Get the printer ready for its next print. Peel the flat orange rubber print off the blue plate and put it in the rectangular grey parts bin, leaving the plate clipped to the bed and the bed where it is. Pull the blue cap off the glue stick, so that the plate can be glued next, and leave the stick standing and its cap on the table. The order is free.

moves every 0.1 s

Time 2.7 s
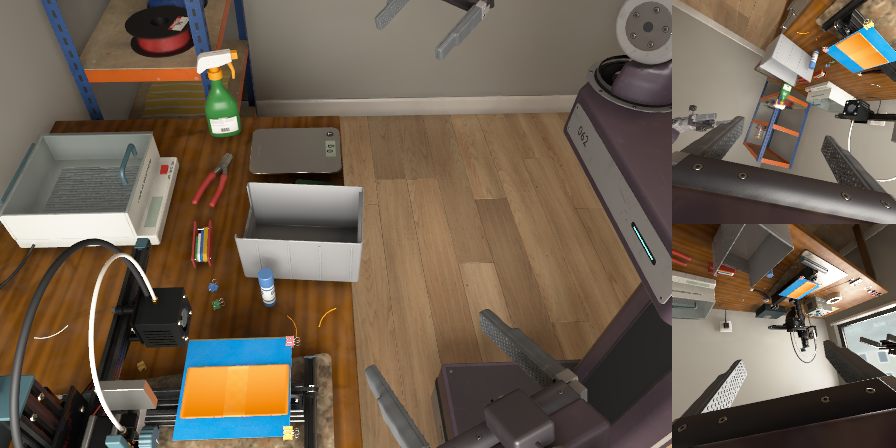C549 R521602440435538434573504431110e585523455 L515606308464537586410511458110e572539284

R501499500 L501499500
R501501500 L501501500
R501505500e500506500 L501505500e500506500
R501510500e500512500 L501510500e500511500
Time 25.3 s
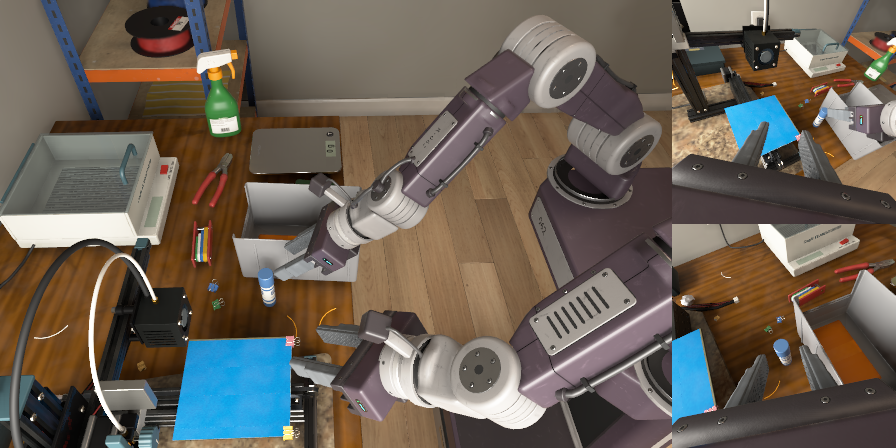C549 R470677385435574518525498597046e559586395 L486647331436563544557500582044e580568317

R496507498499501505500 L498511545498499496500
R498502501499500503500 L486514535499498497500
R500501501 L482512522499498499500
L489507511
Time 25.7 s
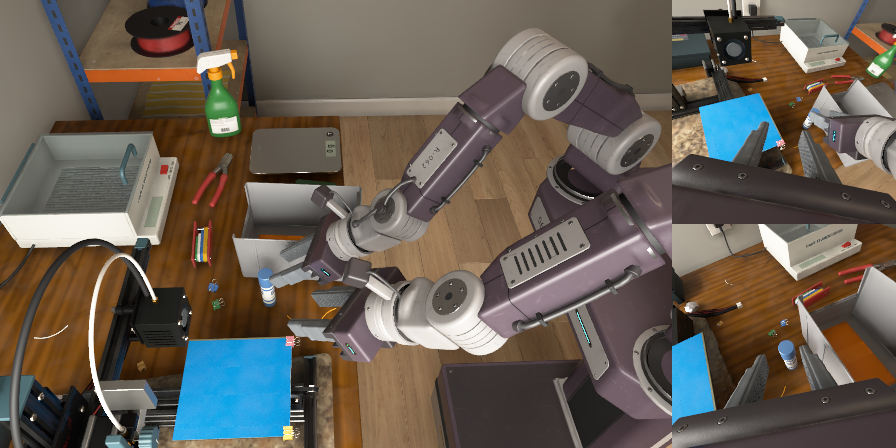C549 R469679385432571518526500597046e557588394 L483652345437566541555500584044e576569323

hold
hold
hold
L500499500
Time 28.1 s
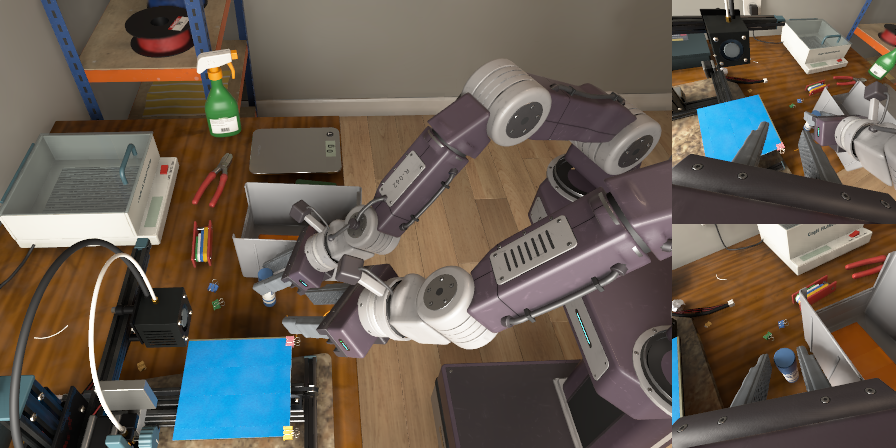C549 R460690387432571518526500597026e550599394 L481653347437566540554500584044e576570324

R501499501
hold
hold
R501498500
R501493500
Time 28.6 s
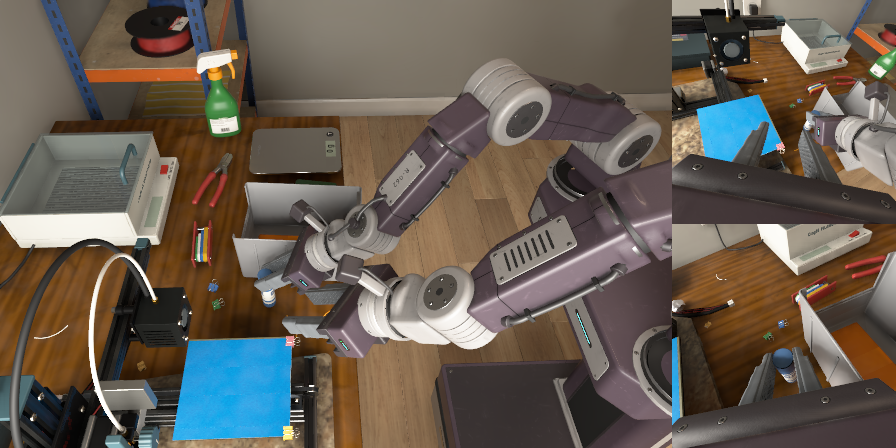C549 R460690387432571518526500597026e550599394 L481653347437566540554500584044e576570324

R501486501
R501475501
R501466501500499500500 L501499502
R501461500500496501500 L498500507
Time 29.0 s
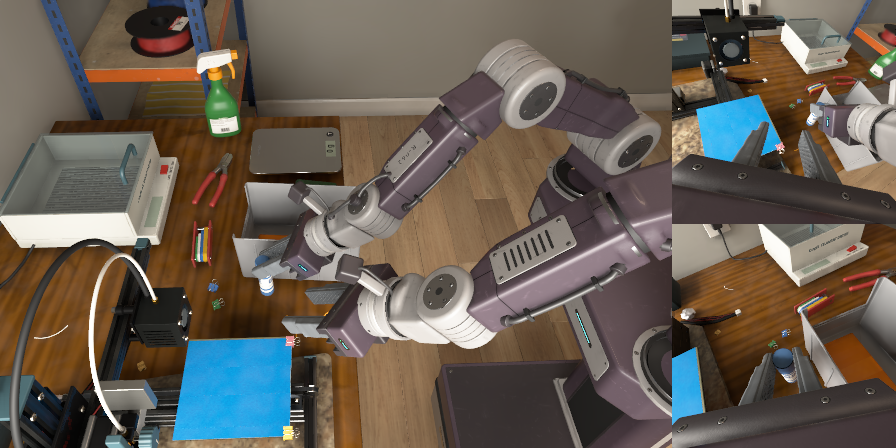C549 R460679387431571517524500597026e553593396 L481653347437566540554500584044e576570324

R500459499500492502500 L495501516500500501500
R498458498500485504500 L490503528500500502500
R496458499500479505500 L486507538501500502500
R494463500500475505500 L485513542
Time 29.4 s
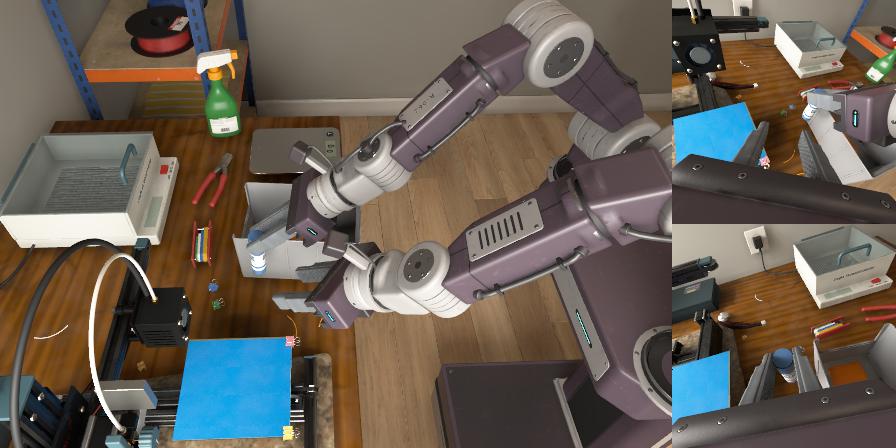C549 R459661386425567499499501600026e560581403 L476656360436565541554500584044e571572328

R491472500500473505500 L484519541
R490493500501473503500 L484526537
R491516500501473499500 L485532532500500500500
R494532498502473496500 L487538526499500499500
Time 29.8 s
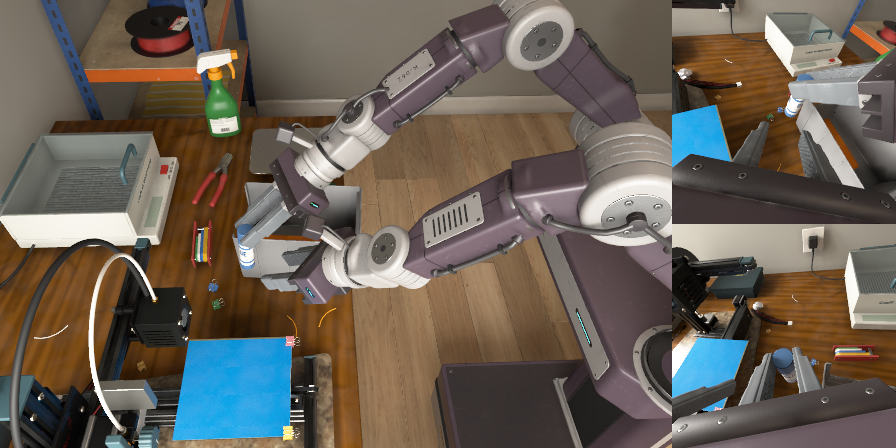C549 R455662386431566470460499592026e557581412 L469668375436565540554500584044e562581337

R499540498502473495500 L489542521
R502537498502476496500 L491542515500500499500
R504530498502481497500 L493540510
R504519498501488498500 L496530505
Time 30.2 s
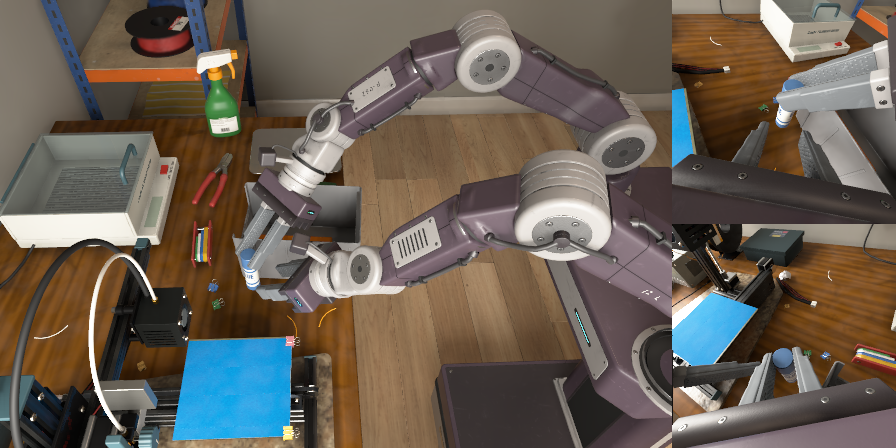C549 R455677386448571452433500574026e547594419 L465686382437567540554500584044e553594342

R503509499500494499500 L498518501
L500508500
L501502499500500501500
hold
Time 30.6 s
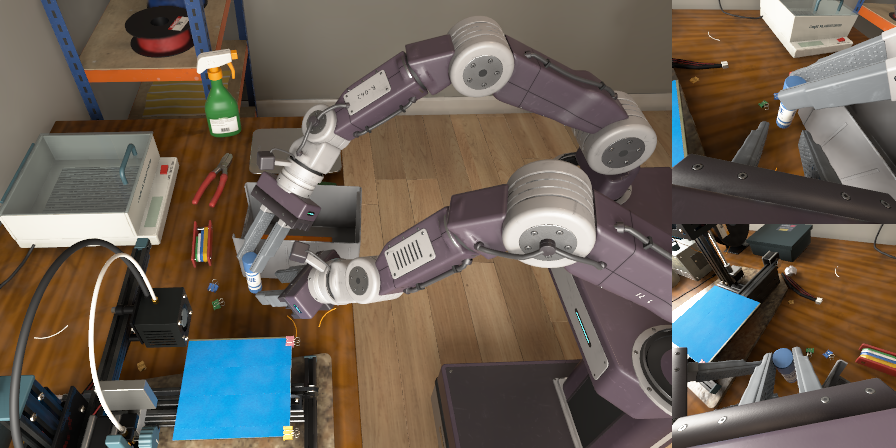C549 R456678386450571450430500572026e545597420 L464689382437566540554500584044e550598343

hold
L501499500
hold
R501499499 L501499499
R502498498
hold
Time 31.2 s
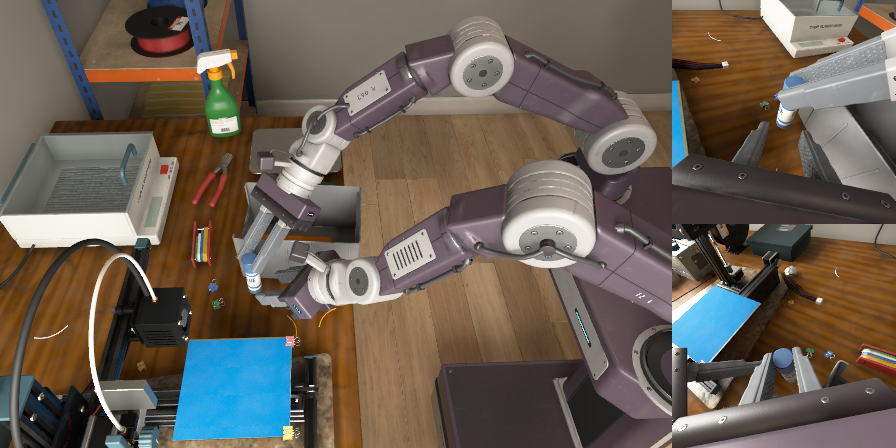C549 R456678385449571451430501572026e545597419 L464689382437566540554500584044e550598343

hold
hold
L498501502
L494502504
